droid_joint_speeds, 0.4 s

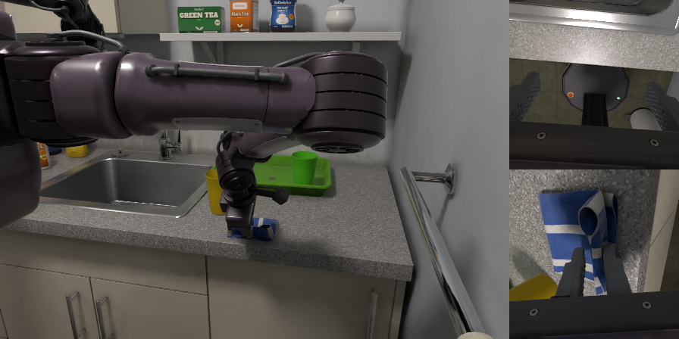R joints 91 86 -115 122 -38 -28 21, 465 -334 27, 53 2 -85, -85 -4 -53, 18. L joints 130 14 -117 90 -75 39 161, 497 52 253, 0 0 -100, 0 -100 0, 110. Torso joints 792. Camera -291 -531 441, 92 22 -33, 23 -97 0

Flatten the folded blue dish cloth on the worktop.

[0.04, 0.06, 0.04, 0.06, -0.09, 0.01, 0.03, 0.83, 0.00, 0.00, 0.00, 0.00, 0.00, 0.00, 0.00, 0.00, 0.000]
